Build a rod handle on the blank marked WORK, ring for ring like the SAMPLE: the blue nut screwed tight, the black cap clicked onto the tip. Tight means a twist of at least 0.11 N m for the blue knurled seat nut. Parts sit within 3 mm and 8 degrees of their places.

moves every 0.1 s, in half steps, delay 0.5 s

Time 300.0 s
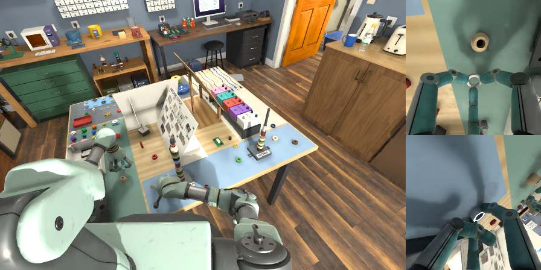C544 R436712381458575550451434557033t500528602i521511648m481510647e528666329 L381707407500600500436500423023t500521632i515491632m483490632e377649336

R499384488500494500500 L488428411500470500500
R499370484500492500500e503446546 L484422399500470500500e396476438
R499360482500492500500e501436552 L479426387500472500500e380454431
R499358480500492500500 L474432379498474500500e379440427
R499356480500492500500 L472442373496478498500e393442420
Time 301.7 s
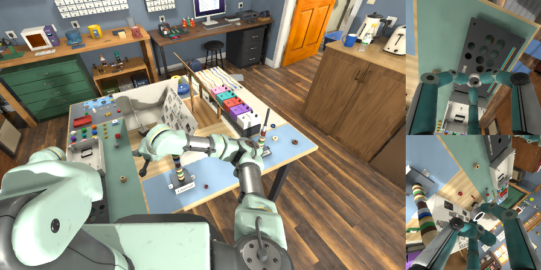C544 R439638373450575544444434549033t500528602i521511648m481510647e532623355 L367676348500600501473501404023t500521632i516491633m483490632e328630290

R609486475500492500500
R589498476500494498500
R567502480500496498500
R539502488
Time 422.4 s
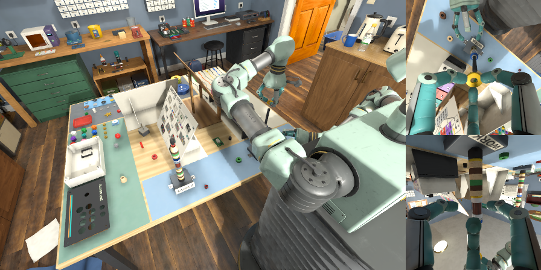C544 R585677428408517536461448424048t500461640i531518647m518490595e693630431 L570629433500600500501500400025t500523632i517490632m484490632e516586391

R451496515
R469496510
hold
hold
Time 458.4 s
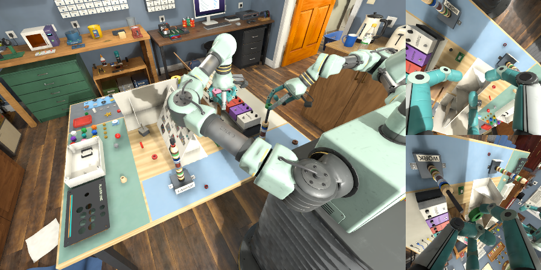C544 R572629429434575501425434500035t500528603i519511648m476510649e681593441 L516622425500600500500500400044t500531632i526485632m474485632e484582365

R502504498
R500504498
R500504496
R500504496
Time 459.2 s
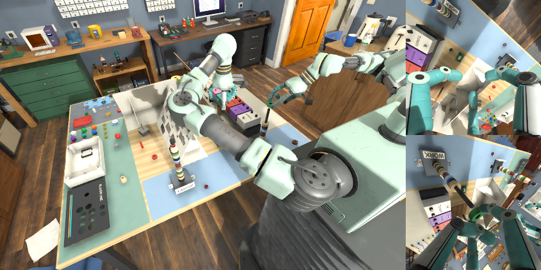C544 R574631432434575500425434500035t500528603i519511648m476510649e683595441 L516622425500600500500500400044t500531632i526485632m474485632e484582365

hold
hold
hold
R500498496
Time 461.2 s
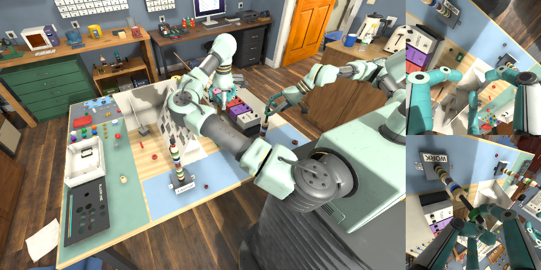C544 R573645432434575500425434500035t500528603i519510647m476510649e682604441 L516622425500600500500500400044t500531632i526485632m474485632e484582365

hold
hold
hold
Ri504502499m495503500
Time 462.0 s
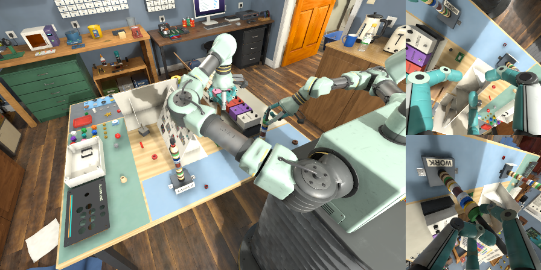C544 R573655432434575500425434499035t500528602i519510647m476510649e682611441 L516622425500600500500500400044t500531632i526485632m474485632e484582365

Ri506504501m498504500
Ri505504500m499503499
Rm500503499
Rm500502499
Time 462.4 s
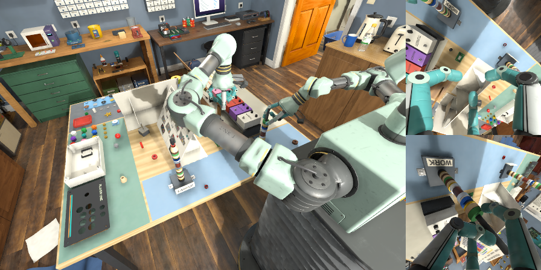C544 R573656432434575500425434500041t500528603i523512646m472512648e682611441 L515622425500600500500500400044t500531632i526485632m474485632e484582365

hold
Ri501500500
hold
hold
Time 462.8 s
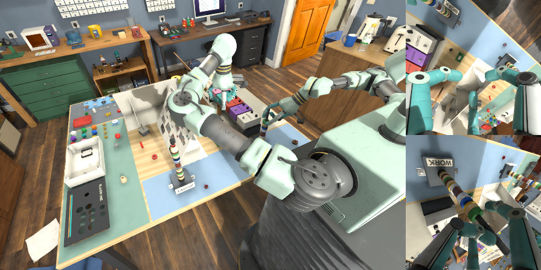C544 R573656432434575500425434500049t500528602i529517647m469516648e682611441 L516622425500600500500500400044t500531632i526485632m474485632e484582365

R520494497
R544490499
R570482502
R587476507
R591468516
R586462527
R568464530
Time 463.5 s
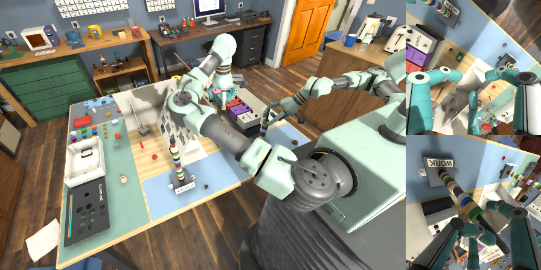C544 R576655432434575500425434500050t500528602i531518647m469518647e685611440 L515622425500600500500500400044t500531632i526485632m474485632e484582365

R550470527500498498500
R527480516
hold
hold
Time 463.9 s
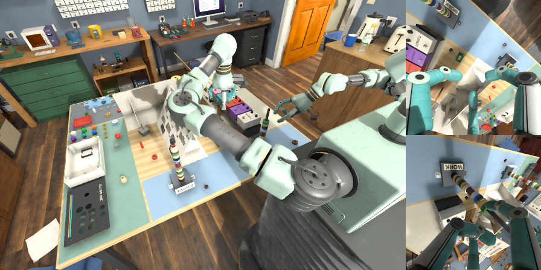C544 R589651434434575500425434500050t500528603i531518647m469518647e696608434 L516622425500600500500500400044t500531632i526485632m474485632e484582365

hold
B500501499
B499507493
R500498496 B496518481
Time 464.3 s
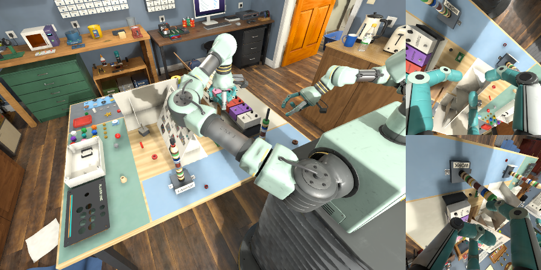C544 R597647438434575499425434499050t500528602i531518647m469518647e705604429 L516622425500600500500500400044t500531632i526485632m474485632e484583365

B494531468
B492543456
B491553447
B490559440
B490563436
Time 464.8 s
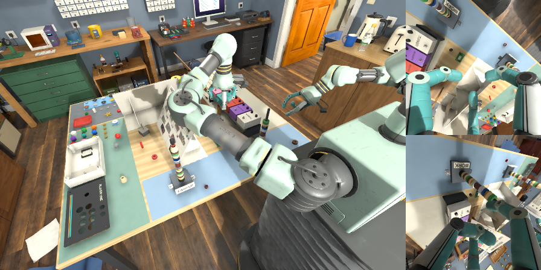C544 R598647438434575500425434500050t500528603i531518647m469518647e706604428 L516622425500600500500500400044t500531632i526485632m474485632e483583365

B490563434
B490561437
B491555443
B492547452
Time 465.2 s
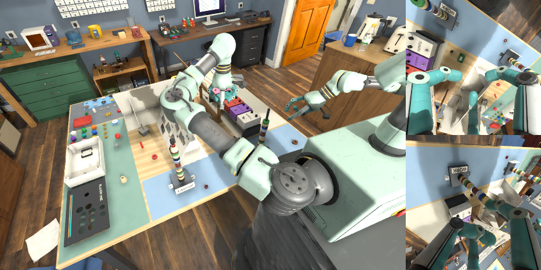C544 R597647426435576509425434510050t500528603i531518647m469518647e701604398 L514622425500600500485500401044t500531632i526485632m474485632e471583372

B493536462
B495524475
B498511489
hold
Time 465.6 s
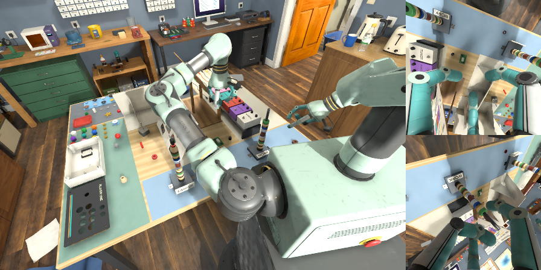C544 R594647414438576520428435522050t500528602i531518647m469518647e695604372 L513622427500600500469500405044t500531632i526485632m474485632e464583380

hold
hold
hold
hold
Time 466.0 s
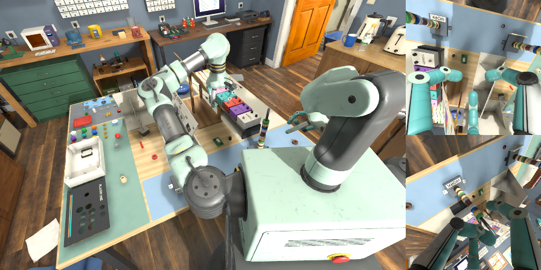C544 R591647406441576527431435531050t500528603i531518647m469518647e686604352 L511622428501600500458500409044t500531632i526485632m474485632e458583387

hold
hold
hold
hold
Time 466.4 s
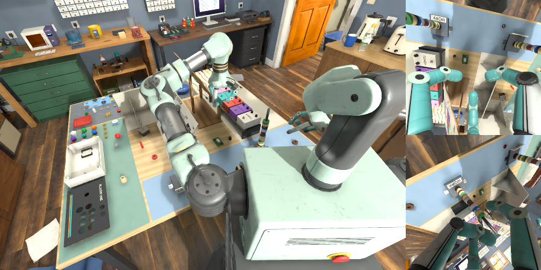C544 R593647406440575527431434531050t500528602i531518647m469518647e686604351 L513622429500600500458500409044t500531632i526485632m474485632e458583387

hold
hold
hold
L479500489
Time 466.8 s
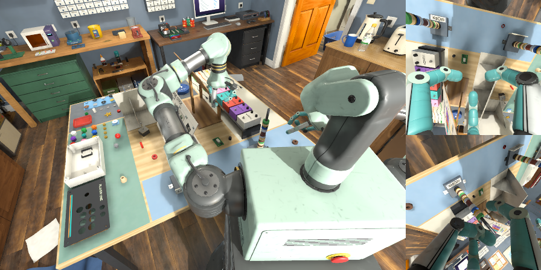C544 R591647406440576527431435531050t500528603i531518647m469518647e686604351 L512622428500600500458500409044t500531632i526485632m474485632e457582387

L459502481
L434504470500498500500
L415504461
L399506452500496500500
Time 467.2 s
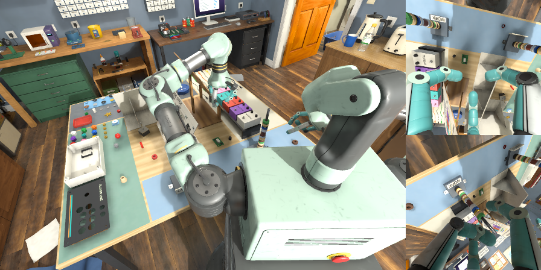C544 R592647406440576527431434531050t500528602i531518647m469518647e686604351 L512622428500600500458500409044t500531632i526485632m474485632e457582387

L387508447500496500500e410524437
L378510445500496500500
L376510444500496500500
L376510444e419510415
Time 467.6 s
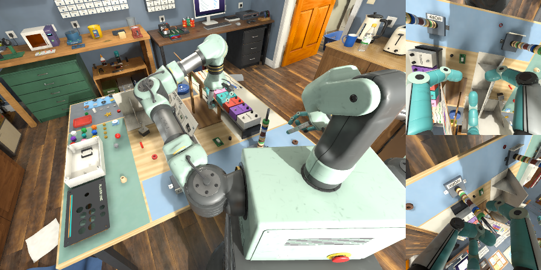C544 R592647406440575527431434531050t500528603i531518647m469518647e686604351 L507623426500600500458500409044t500531632i526485632m474485632e452583385

L378512443498496500500e424510411
L378518445498496500500
L381526449
L381540453500496500500
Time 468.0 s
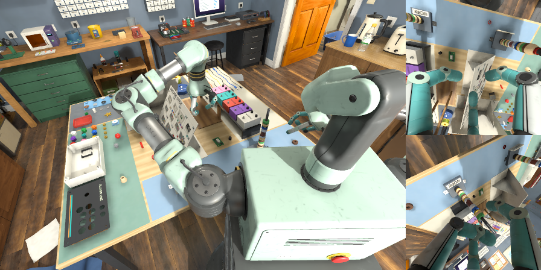C544 R592647406440575527431434531050t500528603i531518647m469518647e686604351 L488624418500600501460501408044t500531632i526485632m474485632e437586374

L385552459
L390564465
L396574470500498502500
L402584476
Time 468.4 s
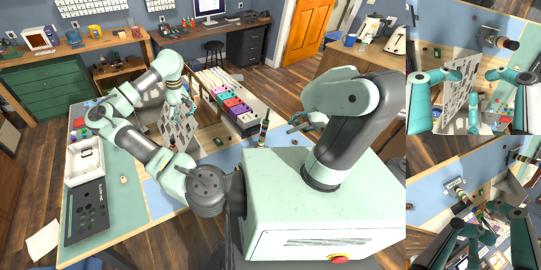C544 R591647406440576527431434531050t500528602i531518647m469518647e686604351 L467627409500600500462500407044t500531632i526485632m474485632e422588358

L407592480
L411596483
L413596483500498500500
L413596483
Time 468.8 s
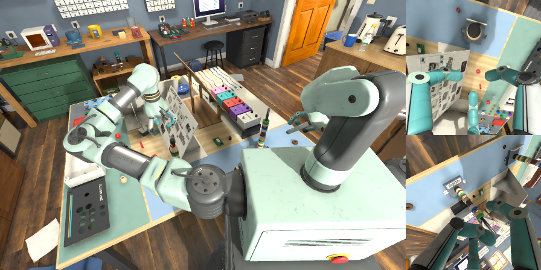C544 R591647406440576527431435531050t500528603i531518647m469518647e686604352 L447635402501600500464501407044t500531632i526485632m474485632e413595342

L411596483
L413598483
L413598483
L413596483502498502500
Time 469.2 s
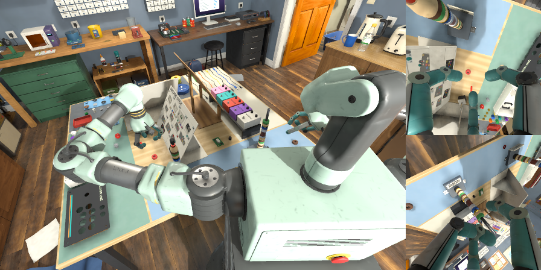C544 R591647406440576527431435531050t500528602i531518647m469518647e686604352 L428653398500600500465500406044t500531632i526485632m474485632e409602329

L413596485
L413594485
L415592485
L423584487
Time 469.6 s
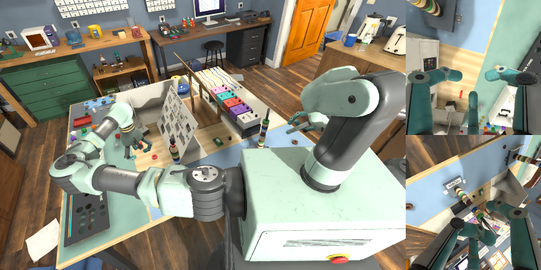C544 R591647406440576527431435531050t500528603i531518647m469518647e686604352 L415669396501600499465500406044t500531632i526485632m474485632e408604326

L435572488
L453554491
L467536492
L482520495
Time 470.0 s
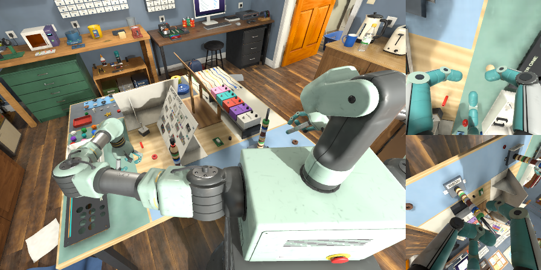C544 R591647406440576527431435531050t500528602i531518647m469518647e686604352 L398688393501600500466500406044t500531632i526485632m474485632e409609327

L488510495
L496504498
hold
hold
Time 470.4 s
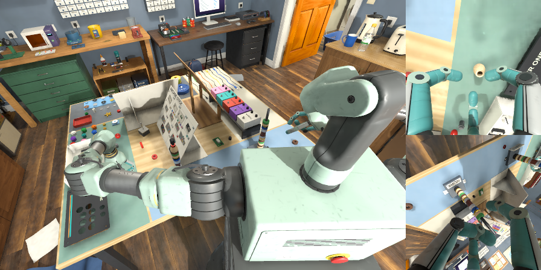C544 R591647406440576527431435531050t500528603i531518647m469518647e686604352 L387701391501600500466500406044t500531632i526485632m474485632e411615331

hold
hold
L500514498500498502500
L500532498
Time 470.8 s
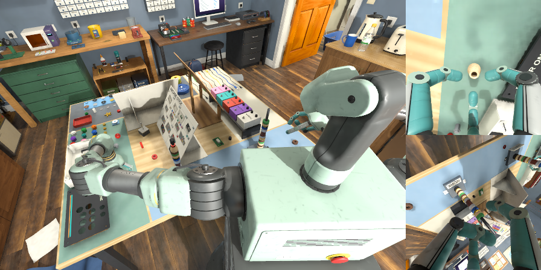C544 R591647406440576527431435531050t500528603i531518647m469518647e686604352 L384703391501600500466500406044t500531632i526485632m474485632e411616332

L502546498
L502546498
L502536498
L502526498
L502512498
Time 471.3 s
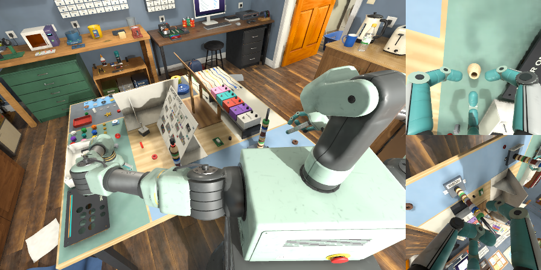C544 R591647406440576527431435531050t500528602i531518647m469518647e686604352 L384706391500600500467500406044t500531632i526485632m474485632e412617333

L502504498
hold
hold
Lt500497500i497502500m503502500
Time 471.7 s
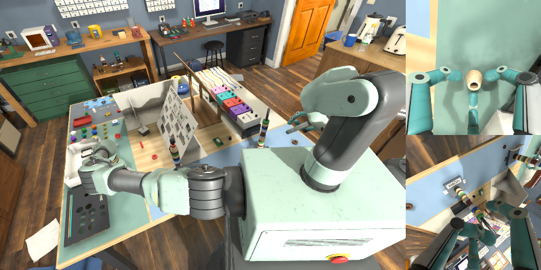C544 R591647406440576527431435531050t500528603i531518647m469518647e686604352 L384713391500600500467500406044t500531632i526485632m474485632e413622335

Li496502500
Li496502500m504502500
Lt500495500i496502500m504502500
Li496502500m504502500
Li496502500m504502500
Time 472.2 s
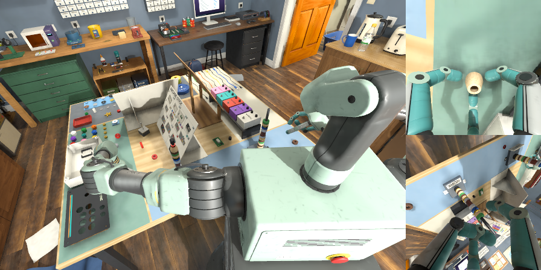C544 R591647406440576527431435531050t500528603i531518647m469518647e686604352 L384714391500600500467500406044t500531632i526485632m474485632e414622335

Lt500497500i496502500m504503500
Lt500497500i496502500
Lt500501500i499501500m500501500
Lt500499499i497502498m503502498
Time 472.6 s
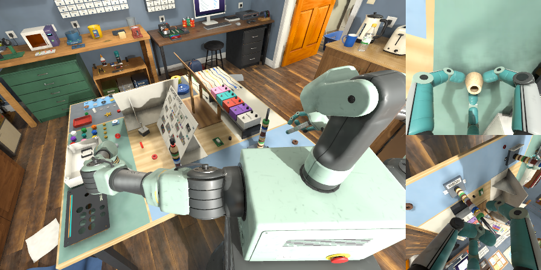C544 R591647406440576527431435531050t500528602i531518647m469518647e686604352 L384714391500600500467500406034t500526632i521488632m479487632e414622335

Lt500497498i494504496m506503496
Lt500495497i493504495m507503495
Li494503496m506503496
Lt500496498
hold
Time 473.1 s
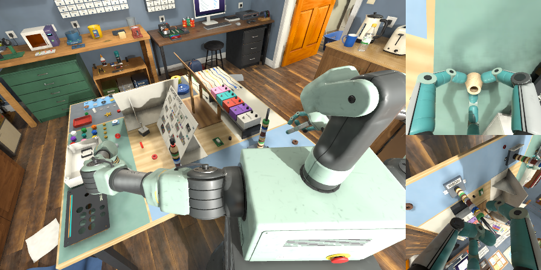C544 R591647406440576527431435531050t500528603i531518647m469518647e686604352 L384714391500600500467500406028t500524633i518489633m481489633e414622335

hold
Lm505503497
Le504512500
Le504520496
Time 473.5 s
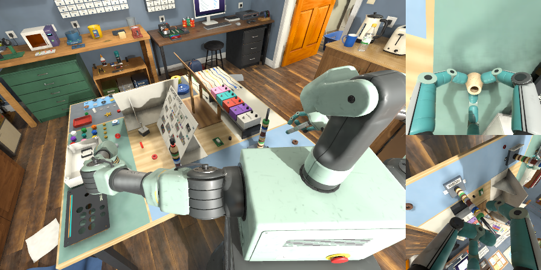C544 R591647406440576527431435531050t500528603i531518647m469518647e686604352 L384714391500600500467500406026t500523632i518490632m483490631e414622335

Le506526494
hold
Le508526496
Le508528496
Le510532495
Le508526498
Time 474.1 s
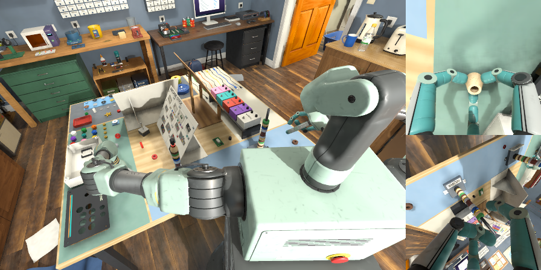C544 R591647406440576527431435531050t500528602i531518647m469518647e686604352 L384714391500600500467500406026t500523632i518490632m483490631e414624335

Le510528499
Le512530499
Le512532499
hold
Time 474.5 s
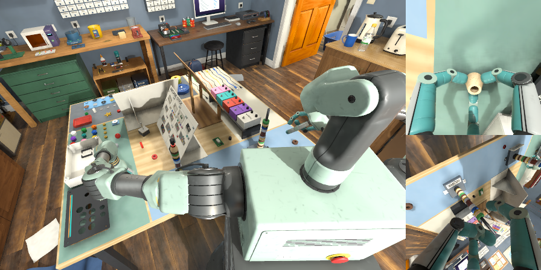C544 R591647406440576527431435531050t500528603i531518647m469518647e686604352 L384714391500600500467500406026t500523632i518490632m483490631e415629333

L502496498
hold
hold
L502480498
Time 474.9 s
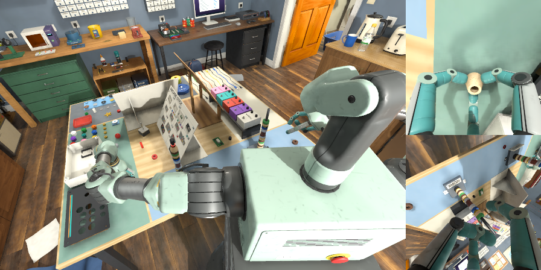C544 R591647406440576527431435531050t500528602i531518647m469518647e686604352 L384714391500600500467500406026t500523632i518490632m483490631e416633332

L502464498
L502442498
L502430498
L502424498
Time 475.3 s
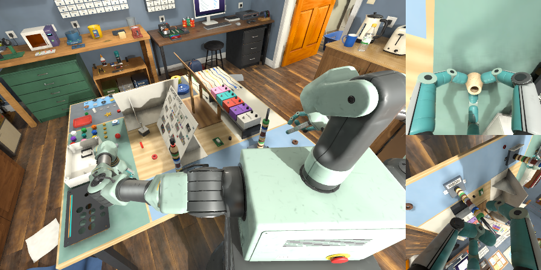C544 R591647406440576527431435531050t500528602i531518647m469518647e686604352 L384714391500600500467500406026t500523632i518490632m483490631e417634332

L502426498
L502436498
L504450498
L502468496
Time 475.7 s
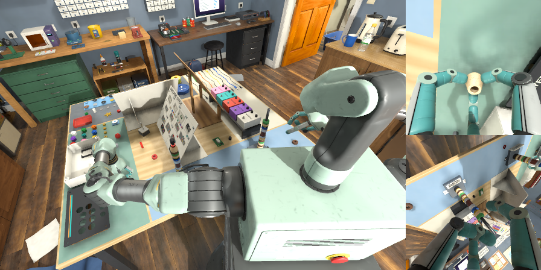C544 R591647406440576527431435531050t500528603i531518647m469518647e686604352 L384708391500600500467500406026t500523632i518490632m483490631e415632330

hold
hold
hold
L502496498
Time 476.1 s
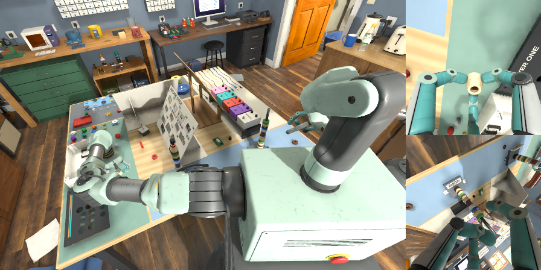C544 R591647406440576527431435531050t500528602i531518647m469518647e686604352 L384696391499600500467500406026t500523632i518490632m483490631e412624327

B501495503
B503486510
B506475517
Lm505503498 B509465523
B511457529
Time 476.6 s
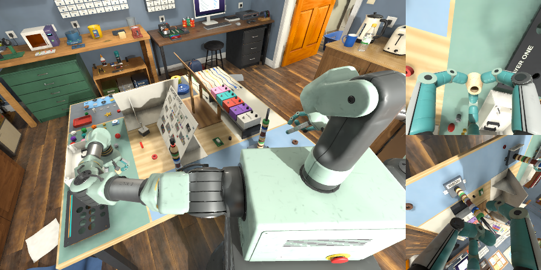C544 R591647406440576527431435531050t500528603i531518647m469518647e686604352 L384694391500600500467500406026t500523632i518490632m483490631e411623327

B513449535
B514443539
L500498498 B516438543
B517435545
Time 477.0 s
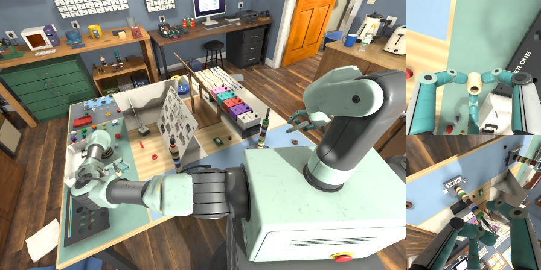C544 R594647408440576525430435528050t500528602i531518647m469518647e693604359 L387695387500600500470500404026t500523632i518490632m483490631e419623323

B518433546
B518433546
B517434545
B516437543
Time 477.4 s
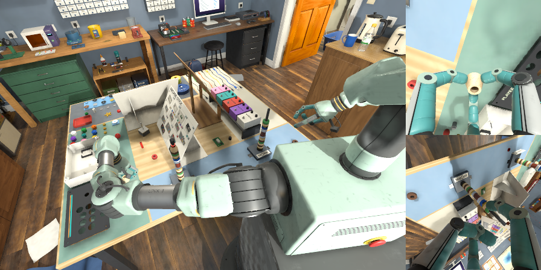C544 R604647417437576519428435522050t500528603i531518647m469518647e704604375 L400694377500600500479500402026t500523632i517490632m482490632e435623316

B515442539
B513449535
B511457530
B509465524
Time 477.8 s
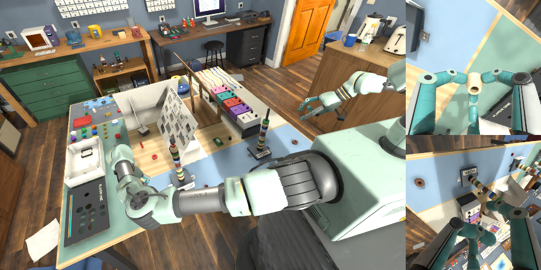C544 R615647431435576511425435512050t500528603i531518647m469518647e720604403 L418694364500600500492500400026t500523632i517490632m482490632e461623309

B506474517
B504485511
hold
hold
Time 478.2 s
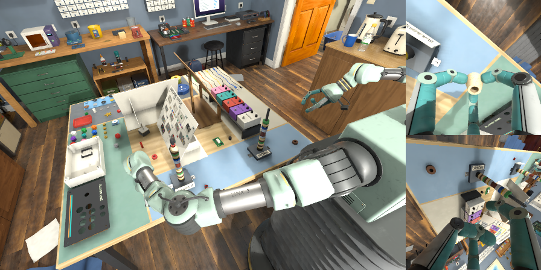C544 R624647445434575503425434504050t500528602i531518647m469518647e731604429 L436694355499600500504500400026t500523632i517490632m482490632e485623305

hold
hold
hold
hold
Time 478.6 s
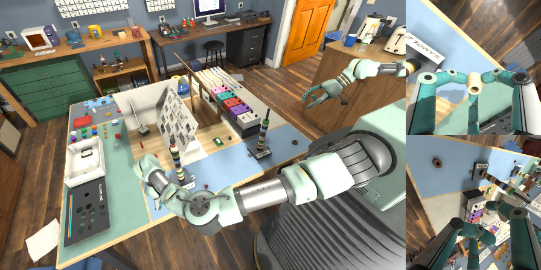C544 R627647452434575499425434499050t500528603i531518647m469518647e734604442 L445693352499600500510500400026t500523632i517490632m482490632e496623304

hold
hold
hold
R502514496
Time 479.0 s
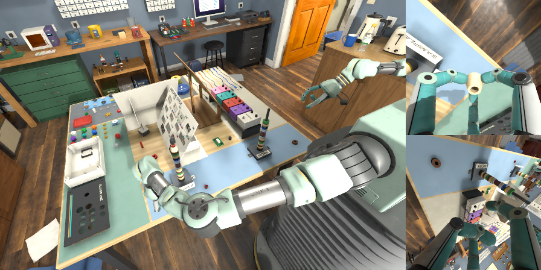C544 R625647451435576500424435499050t500528602i531518647m469518647e734604442 L444694351500600500510500400026t500523632i517490632m482490632e496623304

R506534496
R508560494
R510578493
R509596491
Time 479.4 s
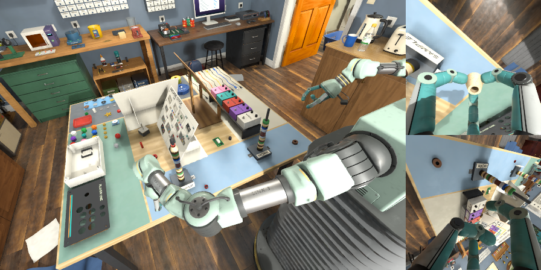C544 R626647451435576499424435499050t500528603i531518647m469518647e734604442 L444694351500600500510500400026t500523632i517490632m482490632e496623304

R509608489
R509616489
R509618489
R511618487
